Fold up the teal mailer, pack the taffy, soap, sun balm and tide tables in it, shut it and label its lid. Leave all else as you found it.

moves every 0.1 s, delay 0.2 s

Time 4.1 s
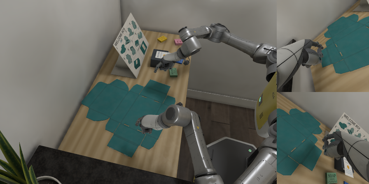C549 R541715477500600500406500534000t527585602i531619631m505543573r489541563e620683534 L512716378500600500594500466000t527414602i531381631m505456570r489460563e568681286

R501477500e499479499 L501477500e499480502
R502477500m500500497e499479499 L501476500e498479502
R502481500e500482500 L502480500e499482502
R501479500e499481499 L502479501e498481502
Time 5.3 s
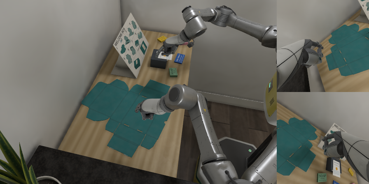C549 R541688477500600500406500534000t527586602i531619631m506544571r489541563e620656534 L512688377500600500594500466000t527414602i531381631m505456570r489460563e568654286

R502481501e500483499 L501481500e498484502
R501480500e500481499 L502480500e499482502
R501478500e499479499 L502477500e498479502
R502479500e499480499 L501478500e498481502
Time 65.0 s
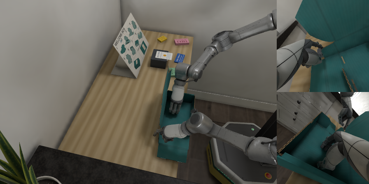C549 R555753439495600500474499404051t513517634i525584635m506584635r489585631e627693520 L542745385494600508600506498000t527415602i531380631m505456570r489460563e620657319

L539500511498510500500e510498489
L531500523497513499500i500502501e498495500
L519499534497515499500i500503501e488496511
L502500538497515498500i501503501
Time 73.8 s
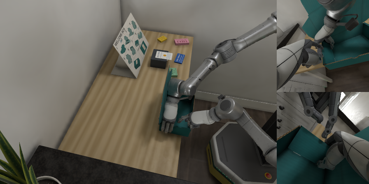C549 R539749401491599488473486405034t514521634i525568635m506573635r489575631e618683481 L568732395496599512600504499000t527415602i531382631m505456569r489460563e634668310

Rt500508499i499495499m500497500
R502499501t500508499i499494499r500499500
Rt500509498i499492498m500497499
Rt500510498i499491498m500496499
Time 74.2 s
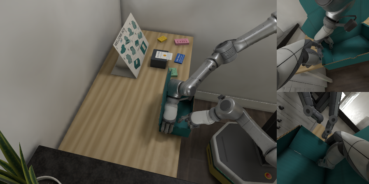C549 R539749400491599488473486405029t514525634i525569635m506570635r489574631e618683480 L568732395496599512600504499000t527415602i531382631m505456569r489460563e634668310

Rt500510498i499491498m500496499r500498500
Rt499510498
Rt500512497i499491497m500497499 L501500501
Rt500514497i499490497m500496499r500498500 L500505501
Rt500515497i499489497 L499512501
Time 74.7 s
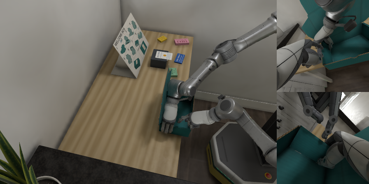C549 R539749400491599488473486405023t515528633i524566635m506568634r489572631e618683480 L568733395496599512600504499000t527415602i531382631m505456569r489460563e634668310

Rt499516497m500495499r500498499 L500510501
Rt500517496i498488496m500494498r500498499
Rt500519495i498486495m500493498 L500499501
Rt500520494i498485495
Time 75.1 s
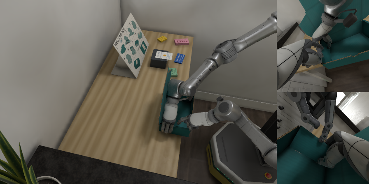C549 R539749400491599488473486405021t515529634i525565635m507567635r489570631e618682480 L567736395496599512600504499000t527415602i531382631m505456569r489460563e635671311

Rt500522494m499492498
Rt500523493i498485494r500499500
Rt500524493i498484494m500492497
Rt500525492 L501498501
Rt500526491m500492496r500498500
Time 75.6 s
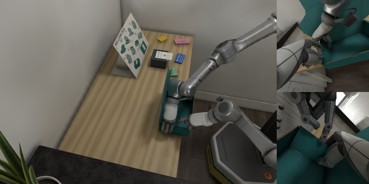C549 R539749400491599488473486405020t515529634i525564635m506566635r489569630e618682480 L567736395496599512600504499000t527415602i531382631m505456569r489460563e635671311

Rt500527490i497483493
Rt500528490i497482493m499491496 L501499500
Rt500528490r500497499
Rt500528490i497481492m499490496
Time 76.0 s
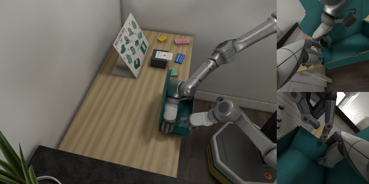C549 R539749400491599488473486405017t515531633i525563635m507565635r489568631e618682480 L567736395496599512600504499000t527415602i531382631m505456569r489460563e635671311

Rt499528490i497482493
Rt499526490i497483493m500492497r500499500
R502498500503500499500t498525490i498483493m500492498
R501498500506500498500t498526489i498481492m500491497r500499500e494483486
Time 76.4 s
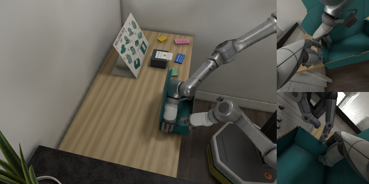C549 R539750400491599488473486405004t517538632i523558634m506560633r489565630e618683480 L567736395496599512600504499000t527415602i531382631m505456569r489460563e635671311

R501498500503500500500t498529487i499480491r500498500
R502498502496500502500t498530487m500491496e498500506
Rt498532486i496482492m499490496
Rt498532486r500498500
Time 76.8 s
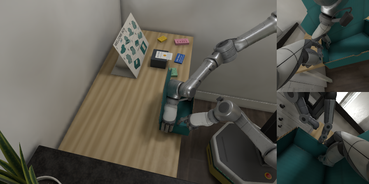C549 R539749400492599490474488404004t516537633i524556634m507558634r489563630e616680480 L567736395496599512600504499000t527415602i531382631m505456569r489460563e635671311

R503499501499500500500t498531486i497481491
Rt497531486
Rt497530487i497483492r500498500 L501500500
Rt495524490i498487494m500492495r500499500 L502504501
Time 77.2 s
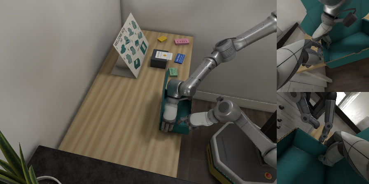C549 R539749400491599488474486405004t516537633i524556635m506558634r489562630e616680481 L567736395496599512600504499000t527415602i531382631m505456569r489460563e635671311

Rt494520493i497490496m500493497 L503508502
Rt493517494i495493497m500494497 L503511502
Rt493515495i497492497m500495498 L503513502i500501501
Rt493514495r499500500 L502512502
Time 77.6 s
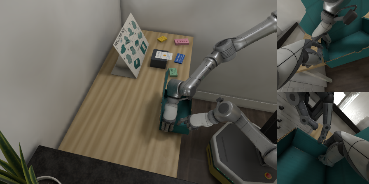C549 R540749400491599488474486405005t516537633i526556635m506558634r489562630e617680481 L567738395495599512600505499000t527415602i531381630m505456569r489460563e636673311

Rt494514495i498493497 Li499502501
Rt494513496m500496498 Li499504502
Rt494513496i498494498 Li500505502
Rt494512496i499494498
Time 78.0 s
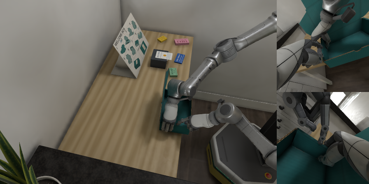C549 R540749400491599488474486405005t516536633i525556635m506558634r488562630e617680481 L568739396492599513600509499000t527415602i531378629m505456569r489460563e637675311

Rt494512496 Li500506503 B506496500
Rt494512496 B517488500
Rt494513496m500495498 Li499507503 B528480500
Rt495513496 L498509504 B536475501
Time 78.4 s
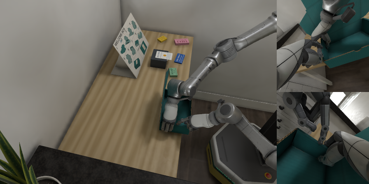C549 R538749402491599489474486404006t516535634i525556635m506558634r488562630e614680483 L565739397491599513600509499000t527415602i531379630m505456569r489460563e634675314

Rt495513496 Li500507503 B539473501
Rt495513496 B535476500
Rt495513496 Li500508503 B525483500
Rt495513496m500496499 Li501507503 B512492500
